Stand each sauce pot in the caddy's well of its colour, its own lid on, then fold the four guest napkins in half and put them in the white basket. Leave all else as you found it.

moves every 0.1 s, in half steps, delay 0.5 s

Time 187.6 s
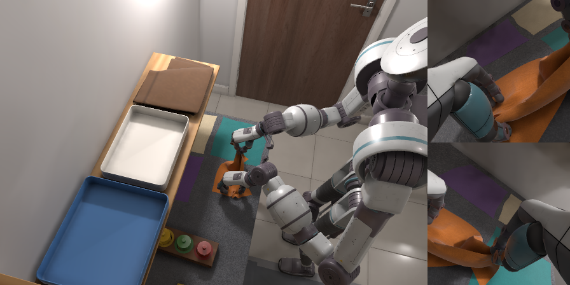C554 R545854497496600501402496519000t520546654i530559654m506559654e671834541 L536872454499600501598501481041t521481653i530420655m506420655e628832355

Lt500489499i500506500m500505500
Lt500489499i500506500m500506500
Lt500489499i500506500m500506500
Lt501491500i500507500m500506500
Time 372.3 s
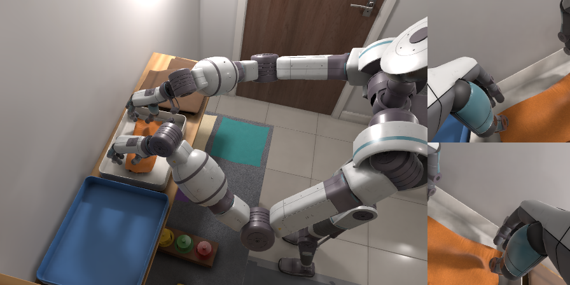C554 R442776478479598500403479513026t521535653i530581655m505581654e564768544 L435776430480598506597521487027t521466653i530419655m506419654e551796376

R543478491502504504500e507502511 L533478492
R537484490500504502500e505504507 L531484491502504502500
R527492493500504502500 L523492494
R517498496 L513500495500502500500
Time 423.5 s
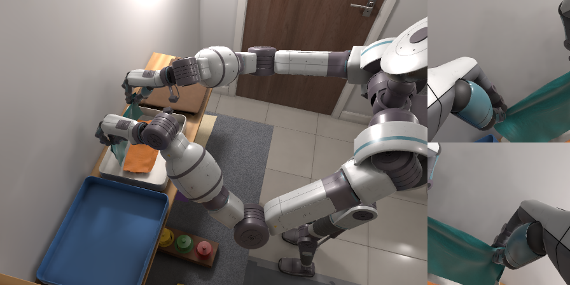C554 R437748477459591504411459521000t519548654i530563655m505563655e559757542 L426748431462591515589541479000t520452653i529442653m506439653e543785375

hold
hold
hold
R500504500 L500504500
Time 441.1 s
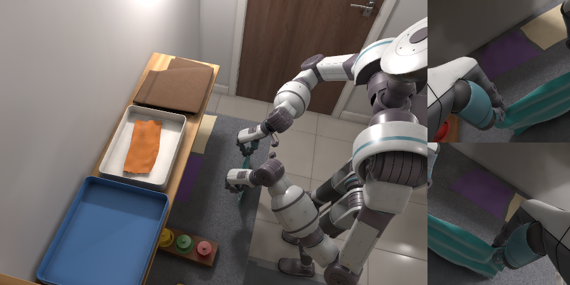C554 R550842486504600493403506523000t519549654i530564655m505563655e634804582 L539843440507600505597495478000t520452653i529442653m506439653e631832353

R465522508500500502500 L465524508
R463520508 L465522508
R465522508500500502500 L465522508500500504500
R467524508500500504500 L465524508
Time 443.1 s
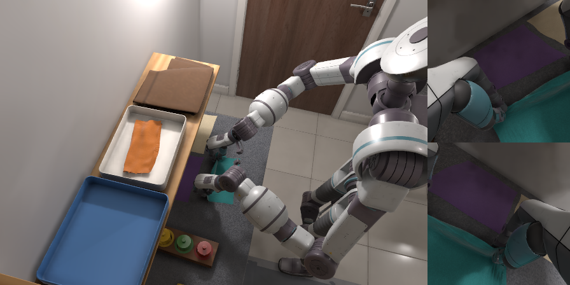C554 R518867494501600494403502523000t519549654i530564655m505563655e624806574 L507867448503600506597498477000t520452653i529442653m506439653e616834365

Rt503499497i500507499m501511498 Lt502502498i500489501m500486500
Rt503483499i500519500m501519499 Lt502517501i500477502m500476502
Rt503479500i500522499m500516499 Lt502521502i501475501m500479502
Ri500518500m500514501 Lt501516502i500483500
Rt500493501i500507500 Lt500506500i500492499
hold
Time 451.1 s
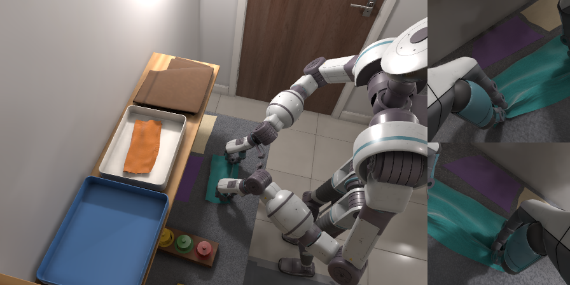C554 R538871492498600497402499517000t522548651i530566653m506559652e638807580 L530872445500600504598501482000t520452653i531437655m505438654e637835359

hold
Rm500493496
hold
Rt504524490
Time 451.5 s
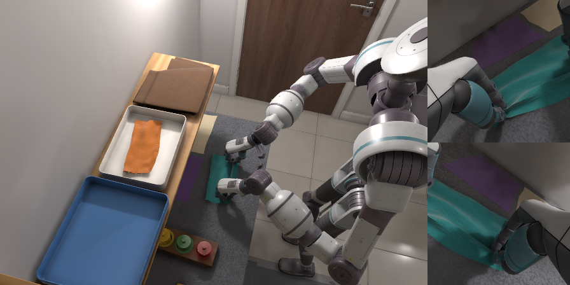C554 R538871492498600497402499517000t522548651i529565654m507558653e638807580 L530871445500600504598501482000t520452653i530436655m505438654e637835359

Rt504524490i497482493m502494497
hold
Ri498482492
Rt505525490i501482492
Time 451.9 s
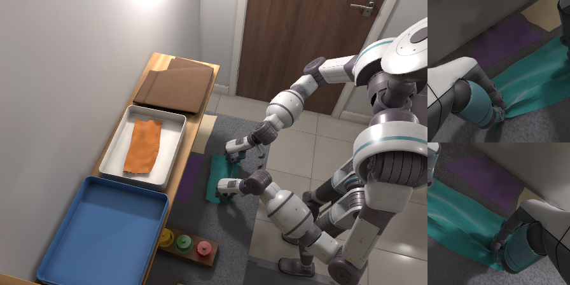C554 R538871492498600497402499517000t521550651i532564653m505557652e638807580 L530871445500600504598501482000t520452653i530436655m505438654e637835359

hold
Rm501492495
Rt504523490
hold
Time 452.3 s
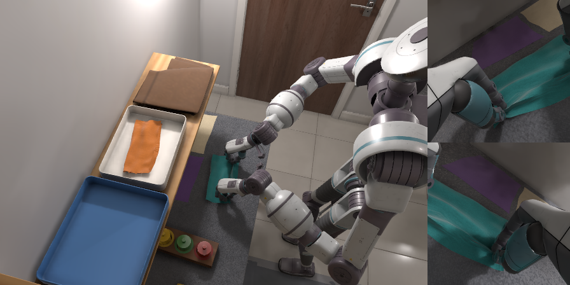C554 R538871492498600497402499517000t519550651i527564654m506558653e638807580 L530871445500600504598501482000t520452653i530436655m505438654e637835359

Ri494487494
Ri494488494
hold
hold
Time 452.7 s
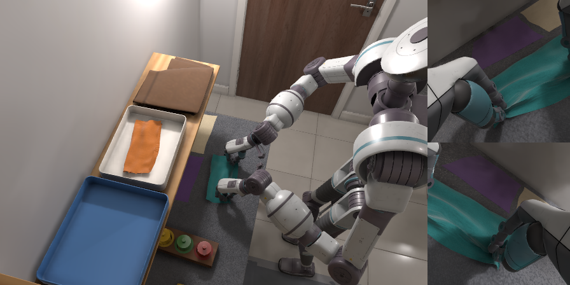C554 R538871492498600497402499517000t521553651i535559653m507559653e638807580 L530871445500600504598501482000t520452653i530436655m505438654e637835359

Ri495486493
hold
R500500500i497484492 L498504498
R500498502 L498500498
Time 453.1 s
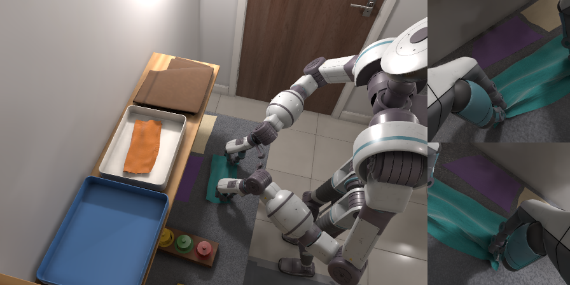C554 R538871492499600497402499517000t521555650i534560653m507559654e638807580 L530871445500600504598501482000t520452653i530436655m505438654e637835359

R500494502 L498492498
R500488500 L498484500i499523490
R500480500498500502500 L498476502502500502500e491498493
R498476500 L496474502e491498493
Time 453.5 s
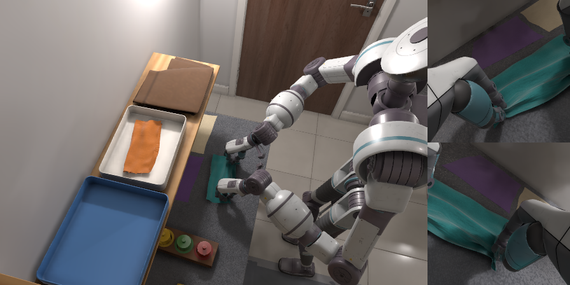C554 R538871492498600497402499517000t518555650i527563654m507560654e638807580 L530871445500600504598501482000t520452653i530436655m505438654e637835359

R498474500498500502500 L496474502502500500500
R496472498 L494472501502500500500
R498476498498502502500e491492505 L494474501502502500500
R496476500m500494495 L494476503
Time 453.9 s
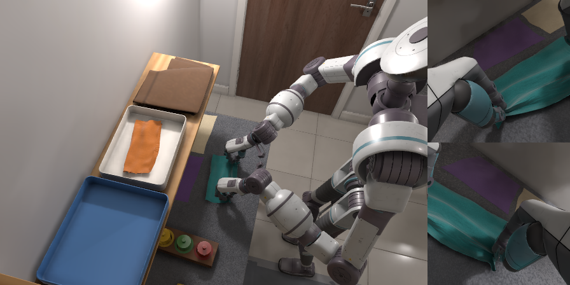C554 R538869492498600497402499517000t518555650i527563654m507560654e637806580 L530869445500600504598501482000t519452653i529436655m505438654e637835359

R494476501 L494478503502502502500
R494478501500502500500t506519492i502483493m499495496 L494480503
R496484500t505511495i503488495m499497498 L496484502
R498492500t503503498i501493497m499500499 L496490500
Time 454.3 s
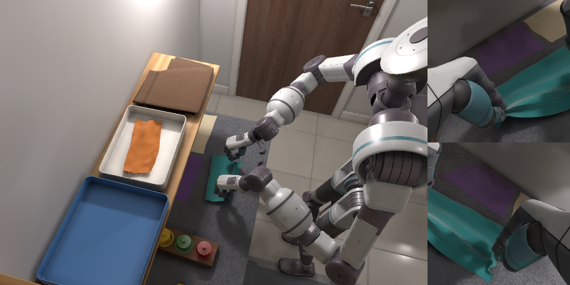C554 R538863492497600495402498517000t518555650i527563654m507560654e637805582 L529863446499600506598502482000t519452653i529437655m505438654e635835359

R498496500500500502500t502495501i499500500m499502501 L498496500
Rt501491502i499503501m499504502
hold
Ri500502501
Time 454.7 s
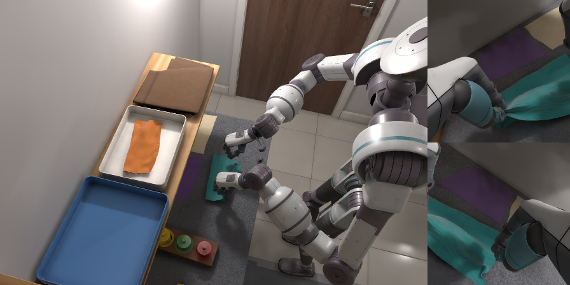C554 R536858492496600495402497519000t519556650i531562654m506561653e636804583 L527858446497600507598504481000t519452653i529437655m505438654e633835359

Rt501500500i500499500m501500500
Rt502513495i499491496m501495497
R502502500t503524491i499483492m501491495
R502504500t503523491 L502502500
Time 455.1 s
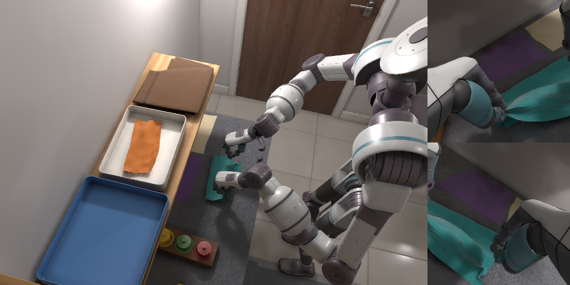C554 R536857492495600495402496519000t519550650i531564655m504564655e635804583 L527857447498600507598504481000t519452653i529437655m505438654e632835359

Rt502513495i498491496m501497499
Rt501502499i496498499m501500500
Rt501495501i496503501m501502501
Rt500491502i499504501m500503501
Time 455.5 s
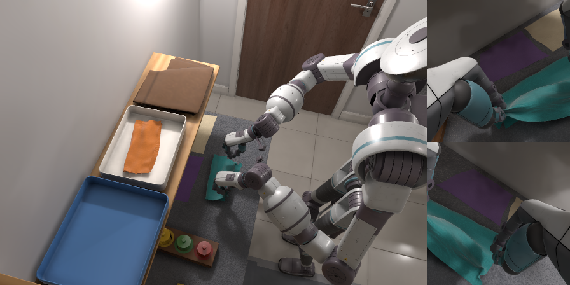C554 R536857492495600495402496519000t520551650i531562654m505562653e635804583 L527857446498600507598504481000t519452653i529437655m505438654e632835359

Rt500490503i500505502m499503502
Rt500485503i501511503m499511502
Rt501481502i501519502m500514500
Rt501482501i500520501m501520500
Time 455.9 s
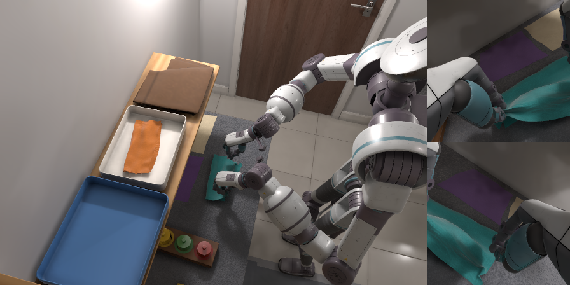C554 R536858492495600495402496519000t519555649i532561653m505562653e636804583 L527857447498600507598504481000t519452653i529437655m505438654e632835359

Ri499518500
Ri498507499m500510500
Rt501498501
Rt501500501i499499499m500501500
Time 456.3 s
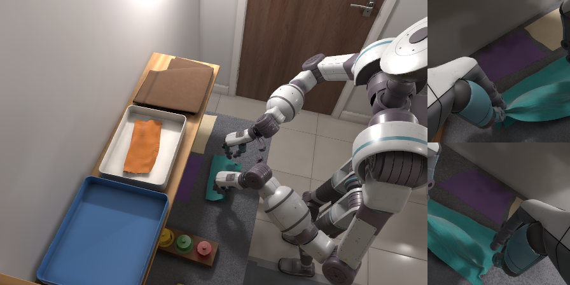C554 R536858492495600495402496519007t519543652i532570656m504570655e636804583 L527857447498600507598504481000t519452653i529437655m505438654e632835359

hold
hold
Rt501501500i499499499m501499499
hold
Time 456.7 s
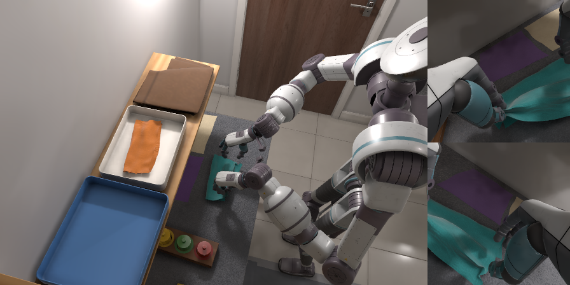C554 R536858492495600495402496519039t520528652i531589656m505587655e636804583 L527857447498600507598504481000t519452653i529437655m505438654e632835359

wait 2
R502502498
R504506498500502498500 L500500500502500500500
R508512497500504498500
R513518495498504498500 L500500498502500498500
R515524492500506498500 L498500498504500498500
R513526489500508498500
R512526485502508496500 L500502498506500501500
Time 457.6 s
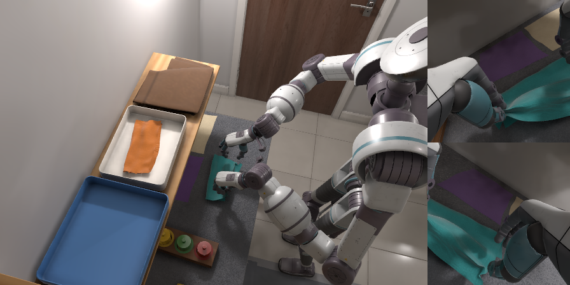C554 R537858492495600495402496519038t521528653i530587654m506587654e636804583 L527857447498600507598504481000t519452653i529437655m505438654e632835359

R508524483502508496500 L500500498506500499500
R503522476504506498500e487518472 L502500498506500499500
R498522478504506498500 L504500498t506467486
R498522484
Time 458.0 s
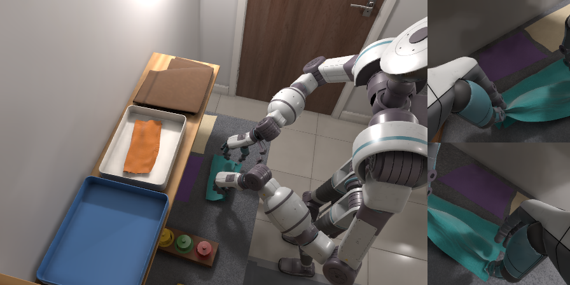C554 R539862491497600495403498523038t521528653i530587654m506587654e637806581 L527857446498600509598503481000t519452653i529437655m505438654e632834358

R501524492
R500518498
R500510500
R500506500
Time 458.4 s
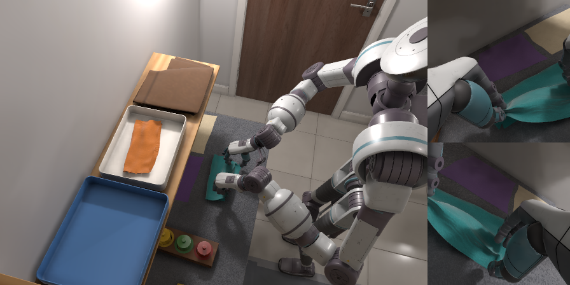C554 R541867487498600497404499528038t521528653i530587654m506587654e637810576 L527857446499599513598504481000t519452653i529437655m505438654e633834357

hold
hold
hold
L500500500
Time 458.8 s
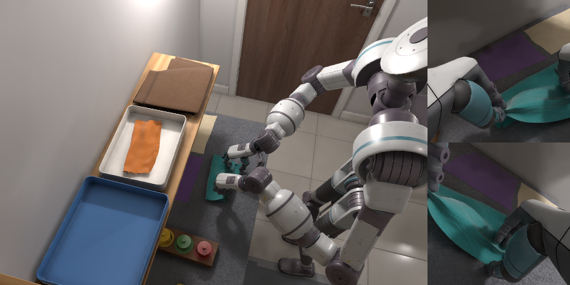C554 R540871485499600498404500529038t521528653i530587654m506587654e636813572 L528857446499599513598504481000t519452653i529437655m505438654e634834357

Rm499501500
Rt500503500i500498500m500498500
Rt500505500i500496500m500496500
hold
Rt501505500i500496500m500496500
Rt501506500i500496501m500496501
Ri500496500m500496500
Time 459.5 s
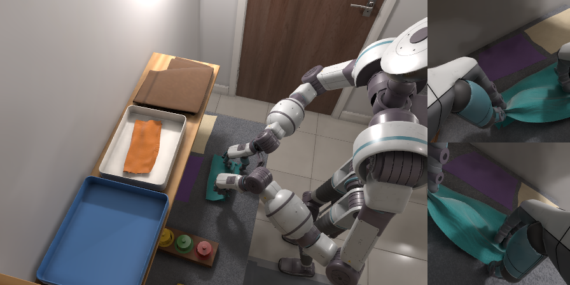C554 R540871485499600497404500529038t521528653i529587654m506587654e636813572 L528858446499599513598504481000t519452653i529437655m505438654e634834357

Rt501507500i500495500m500495500
Rt500506500i500494500m500495500
Rt500507499i500495500m500495500
Rt500508499i500494500m500495500
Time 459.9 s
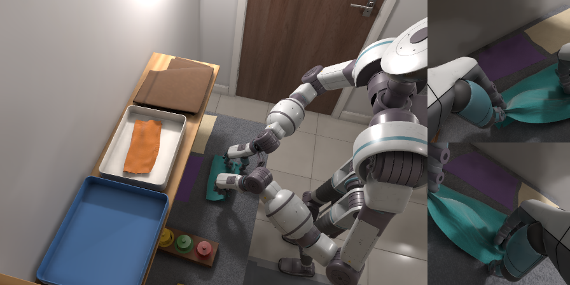C554 R541871485499600497404500529032t521530654i529582654m506582654e636813572 L528858446499599513598504481000t519452653i529437655m505438654e634834357

Rt500508499i500494500m500495500
R500506502i500494500m500495500
Rt500505500i500493500m500495500
Rt500504500i500492499m500495500
